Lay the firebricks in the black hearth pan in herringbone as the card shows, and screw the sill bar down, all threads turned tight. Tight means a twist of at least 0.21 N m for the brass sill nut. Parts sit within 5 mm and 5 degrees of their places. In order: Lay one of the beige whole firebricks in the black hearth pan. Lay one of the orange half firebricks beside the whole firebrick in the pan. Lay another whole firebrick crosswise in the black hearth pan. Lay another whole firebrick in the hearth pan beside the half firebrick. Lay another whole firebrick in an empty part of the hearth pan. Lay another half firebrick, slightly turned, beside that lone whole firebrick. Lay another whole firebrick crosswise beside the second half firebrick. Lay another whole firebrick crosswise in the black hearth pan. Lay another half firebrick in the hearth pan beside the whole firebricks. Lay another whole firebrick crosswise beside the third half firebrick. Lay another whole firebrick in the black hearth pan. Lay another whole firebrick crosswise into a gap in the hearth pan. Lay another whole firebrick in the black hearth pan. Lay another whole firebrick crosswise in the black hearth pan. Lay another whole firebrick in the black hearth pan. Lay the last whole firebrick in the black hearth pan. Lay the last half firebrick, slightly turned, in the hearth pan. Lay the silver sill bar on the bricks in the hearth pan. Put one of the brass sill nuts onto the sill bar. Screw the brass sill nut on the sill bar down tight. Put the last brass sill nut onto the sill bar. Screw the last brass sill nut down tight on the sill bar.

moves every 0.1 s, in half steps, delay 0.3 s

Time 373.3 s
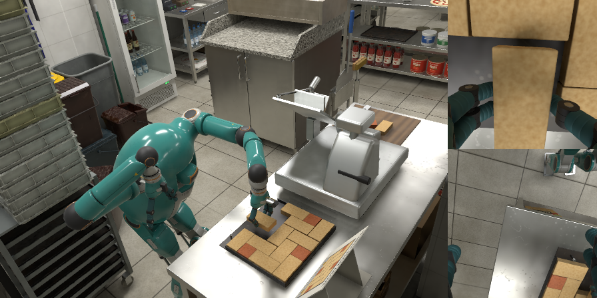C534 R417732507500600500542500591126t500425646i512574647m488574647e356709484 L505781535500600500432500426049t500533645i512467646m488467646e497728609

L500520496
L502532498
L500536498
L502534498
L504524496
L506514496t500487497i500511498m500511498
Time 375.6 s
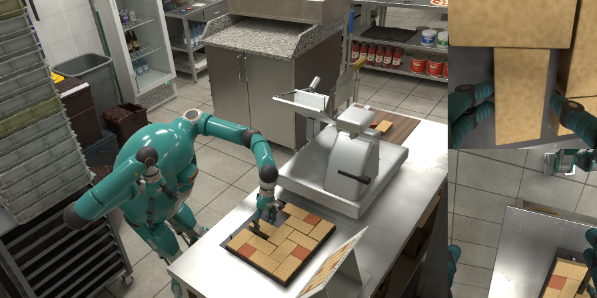C534 R417732507500600500542500591126t500425646i512574647m488574647e356709484 L505788533483597481434474429058t500538645i512462647m488462647e504737617

L491500487
L496500496500500502500
Li500502500m500502500
Li500503500m500503500
hold
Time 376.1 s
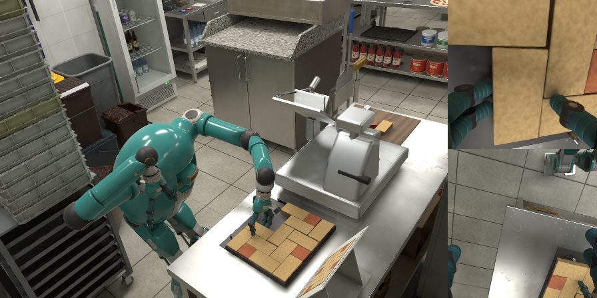C534 R417732507500600500542500591126t500425646i512574647m488574647e356709484 L501788529482597481434474430059t500538645i512462647m488461647e501737614

L500490502t500501500
L504474508
L504458532500494498500
L504454566504484496500i500501499m500501499
L504454594506476496500t500502500i500497500m500497500
L503458608506474496500
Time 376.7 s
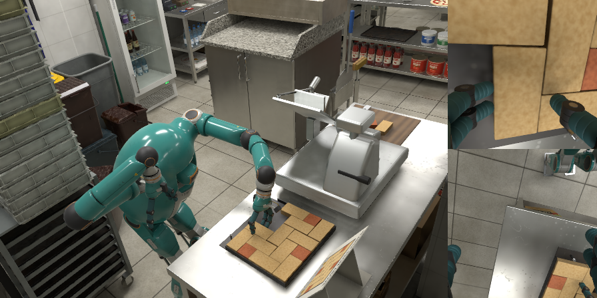C534 R417732507500600500542500591126t500425646i512574647m488574647e356709484 L502784530482596480435473429058t500538645i512464647m488463647e504735617

L501464616506472496500
L499468618508472498500
L501472620508472498500
L501478620508474498500
L501482622508474498500e503476608
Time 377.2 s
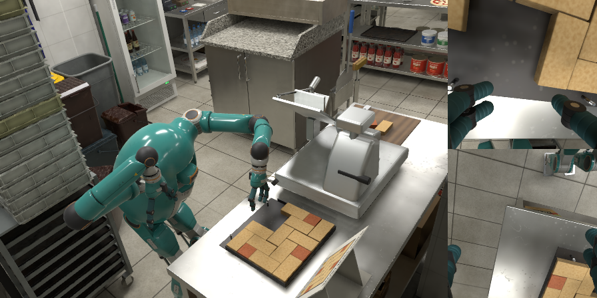C534 R417732507500600501542500591126t500425646i512574647m488574647e356709484 L502772558491598481452479415062t500540645i512461647m488461647e515729645

L501484622510474499500
L501488622510474499500
L501494622508474500500
L501496624508476500500
L501498624508476500500
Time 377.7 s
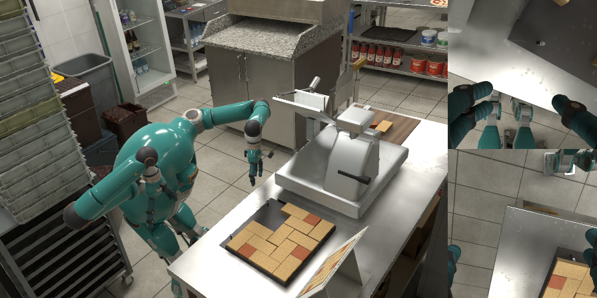C534 R417732507500600501542500591126t500425646i512574647m488574647e355709484 L502767591497599486474486404062t500540645i512461647m488461647e515724674

L501500622508476500500
L501504622508476500500e429470612
L501508622508476502500e413462609
L501510620508478502500
L501510618506478500500
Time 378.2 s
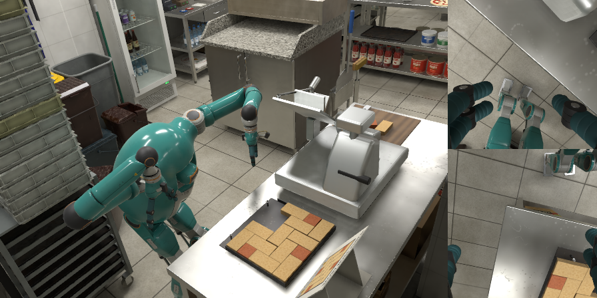C534 R417732507500600501542500591126t500425646i512574647m488574647e355709484 L503766625501600492497492400062t500540645i512461647m488461647e501718707

L499512614506480500500
L498512596506484500500
L500508570504488500500
L501504542504492500500
hold
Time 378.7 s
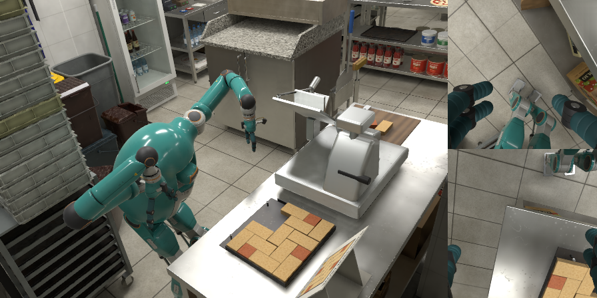C534 R417732507500600501542500591126t500425646i512574647m488574647e355709484 L503769658501600498518498402062t500540645i512461647m488461647e472706729

hold
L502500500500500500500
hold
L500500500
B500501500
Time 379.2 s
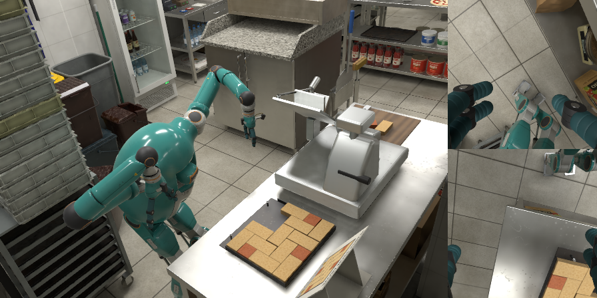C534 R417732507500600500542500591126t500425646i512574647m488574647e356709484 L503770665500600500523500403062t500540645i512461647m488461647e467704731

B501503500
B503506500
B505509501
B506511501
B507514501
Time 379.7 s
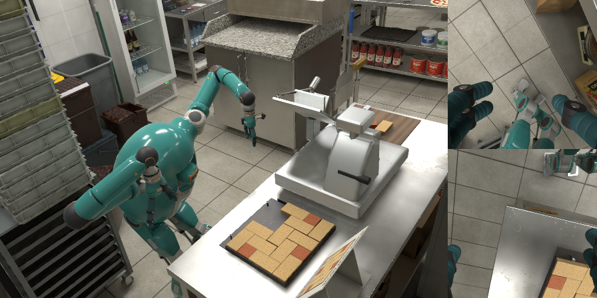C534 R418732508500600501542500591126t500425646i512574647m488574647e357709485 L504770666501600500523500403062t500540645i512461647m488461647e468704732

B509517500
B510520501
B511522501
B512524501
B513527501
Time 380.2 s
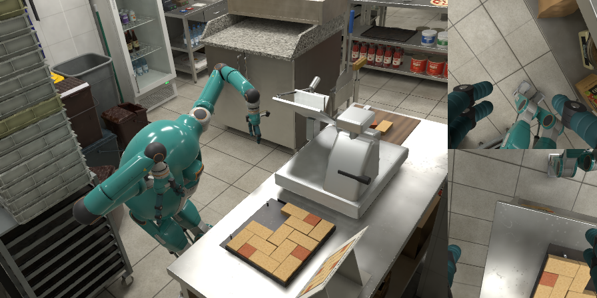C534 R426732514500600501542500591126t500425646i512574647m488574647e364709491 L511770672501600500523500403062t500540645i512461647m488461647e475704738

B514529502
B516531502
B517532502
B517534501
B517535501
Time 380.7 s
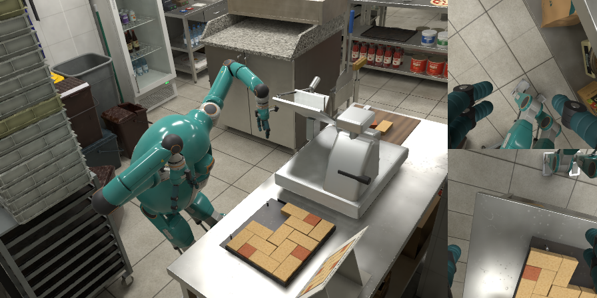C534 R439732525500600500541500591126t500425646i512574647m488574647e378709501 L524770684501600500524500403062t500540645i512461647m488461647e487704749

B518537502
B519538502
B519538502
B519538502
B519539502
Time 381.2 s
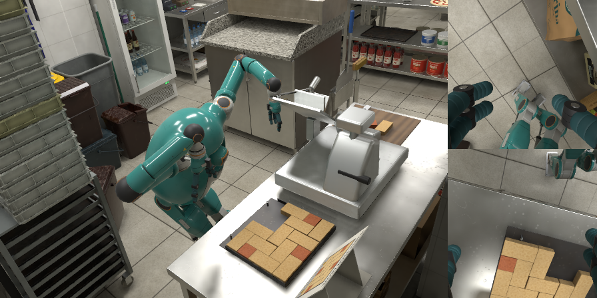C534 R457732539500600500541500591126t500425646i512574647m488574647e396709515 L541770699501600500524500403062t500540645i512461647m488461647e504704763

B520539502
B520539502
B519538502
B519538502
B518537502
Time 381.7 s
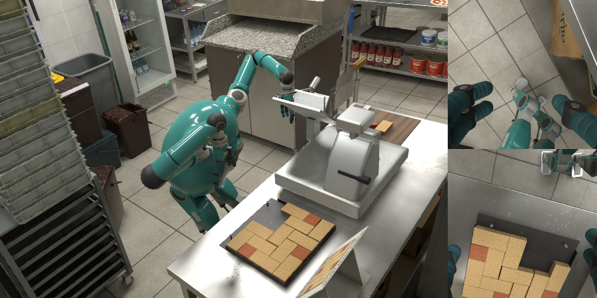C534 R477732554500600500540500592126t500425646i512574647m488574647e416709530 L559770715500600500525500403062t500540645i512461647m488461647e521704779

B518536502
B517534502
B517533501
B516532501
B515530501
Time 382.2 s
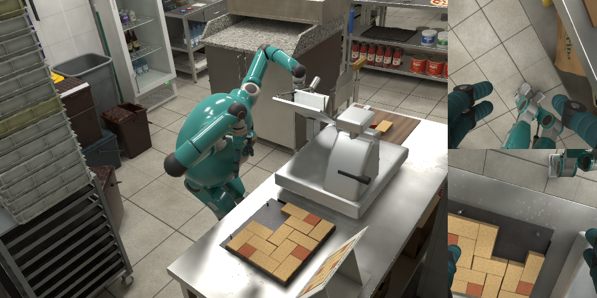C534 R495732569500600500539500592126t500425646i512574647m488574647e434709545 L576770730500600500526500403062t500540645i512461647m488461647e538704794

B514528502
B513525502
B511523501
B510521501
B509518501
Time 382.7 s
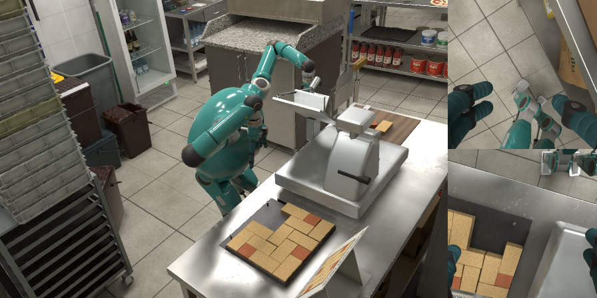C534 R509732581500600500539500592126t500425646i512574647m488574647e449709556 L589770743500600500526500404062t500540645i512461647m488461647e551704807

B508515501
B506513500
B505510500
B504507500
B502504501
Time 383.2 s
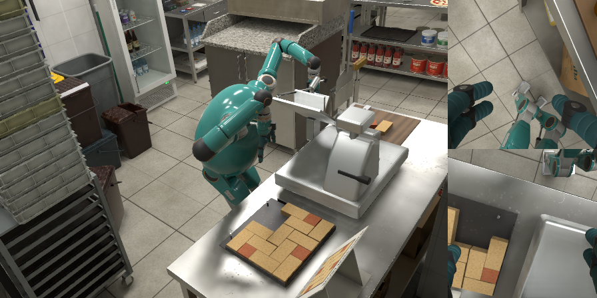C534 R518732588500600500538500592126t500425646i512574647m488574647e457709563 L597770750500600500527500404062t500540645i512461647m488461647e559704814

hold
hold
hold
hold
hold
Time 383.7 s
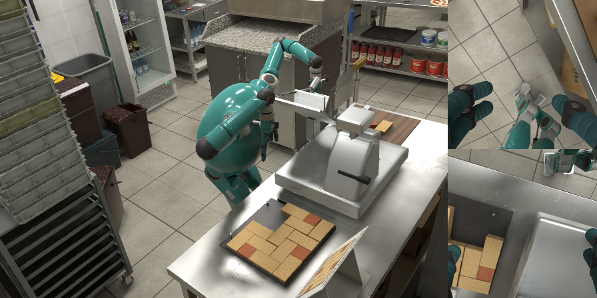C534 R519732590500600500538500592126t500425646i512574647m488574647e459709565 L599770751500600500527500404062t500540645i512461647m488461647e560704815

L515500483500496500500
L532500462500492500500
L554504439500488502500
L571504420500482502500
L580506407500478500500
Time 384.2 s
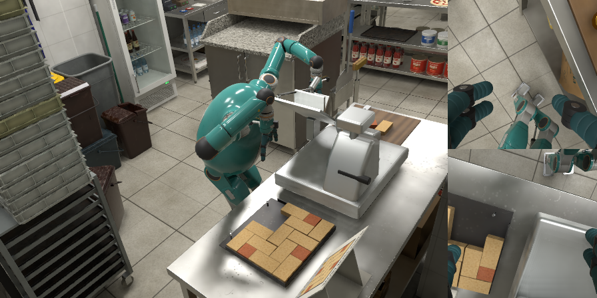C534 R519732590500600500538500592126t500425646i512574647m488574647e459709565 L602770747501600500530500404062t500540645i512461647m488461647e567707813

L580506403500474500500e607554412
L580506403500474500500e592538401
L580504401500474498500
L580506401500474498500
L580508403500474498500
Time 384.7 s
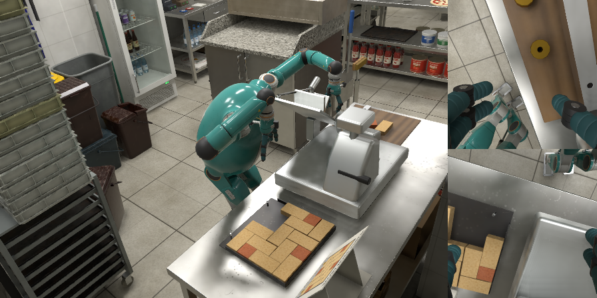C534 R519732590500600500538500592126t500425646i512574647m488574647e459709565 L623772723499600500549500413062t500540645i512461647m488461647e597722792

L582508403500474498500
L582508403500474498500
L580510407500474498500
L573510412498476498500
L558506431498480496500
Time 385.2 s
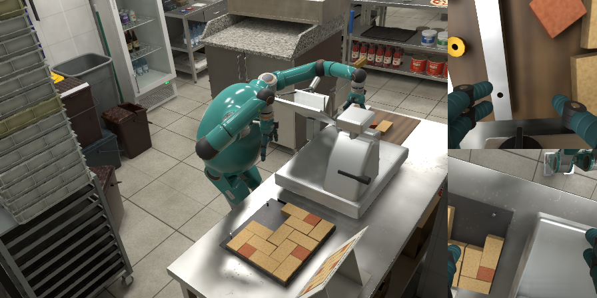C534 R519732590500600500538500592126t500425646i512574647m488574647e459709565 L646774695498600500569501428062t500540645i512461647m488461647e612728760

L541504454500486496500
L521502479
L508500494
hold
hold
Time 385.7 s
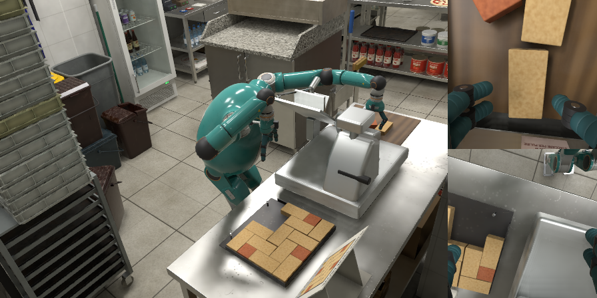C534 R519732590500600500538500592126t500425646i512574647m488574647e459709565 L659775679499600501580501440062t500540645i512461647m488461647e612728736

L498518498
L496536494500498500500
L496550492
L496554492
L498550496
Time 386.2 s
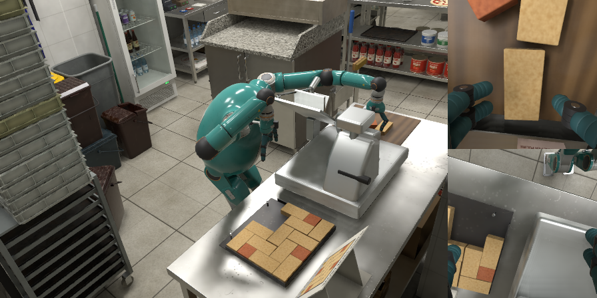C534 R519732590500600500538500592126t500425646i512574647m488574647e459709565 L659779679500600500580500440062t500540645i512461647m488461647e613730736

L500540500
L500524500
L500510500t500496500i500504500m500504500
L500504500i500503500m500503500
Lt500489499i500509499m500509499
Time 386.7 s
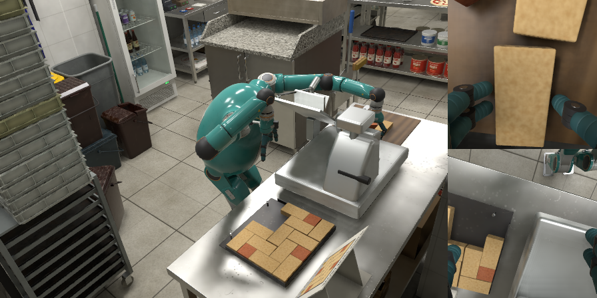C534 R519732590500600500538500592126t500425646i512574647m488574647e459709565 L659791678500600500580500440062t500540645i512461647m488461647e613735736

L500502500t500495500i500505500m500505500
Lt500499500i500505500m500505500
L500500500t500491499i500507499m500507499
Lt500480495i500515497m500515497
Lt500471491i500521495m500521495
L500496500
L500480500i500523494m500522494
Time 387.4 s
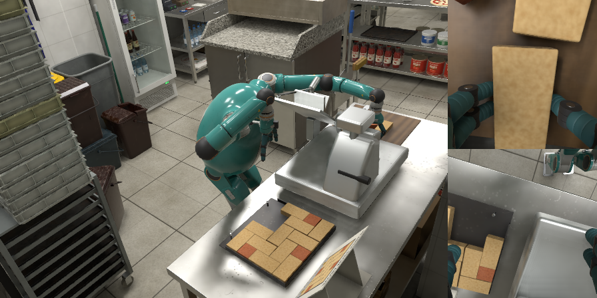C534 R519732590500600500538500592126t500425646i512574647m488574647e459709565 L659791678500600500580500440050t500533645i512467647m488467647e613736736

L502458502i500522494
L509442513
L512436527
L491444550498498500500t500474492i500521495m500521495
L464458568
L443466585500498500500
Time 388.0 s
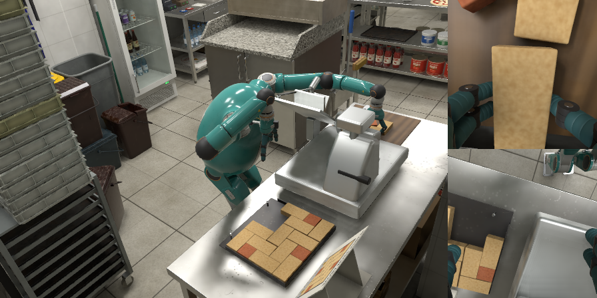C534 R519732590500600500538500592126t500425646i512574647m488574647e459709565 L660782680500600500580500440049t500533645i512467646m488467646e613730738

L428468590
L424472590500498502500
L422478589502496502500
L420482591
L418484591500498502500t500475492i500520495m500520495
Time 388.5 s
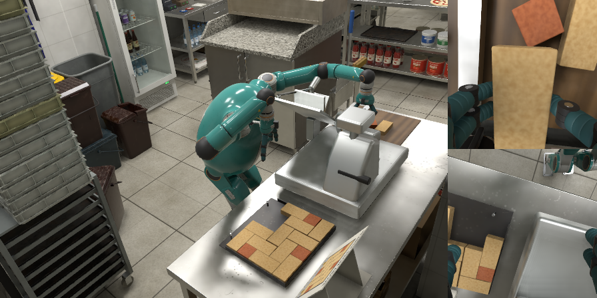C534 R519732590500600501538500592126t500425646i512574647m488574647e459709565 L647772700501600499581499442049t500533645i512467646m488467646e610726768

L418488589500498502500e438468602
L417494587500498502500e426464596
L415500585500498502500e414460591
L415504585502498502500
L417508581502498502500
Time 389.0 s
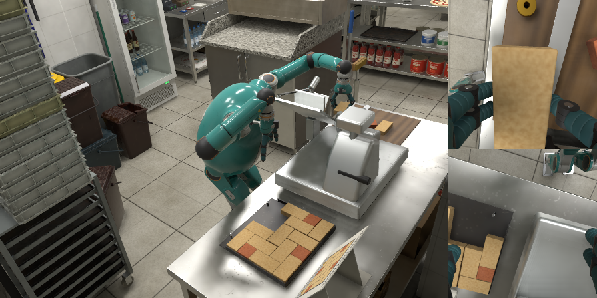C534 R519732590500600501538500592126t500425646i512574647m488574647e459709565 L625768725501600500583499444049t500533645i512467646m488467646e594719796

L421510573500498502500
L439508554
L460506536500498502500
L481502519
hold
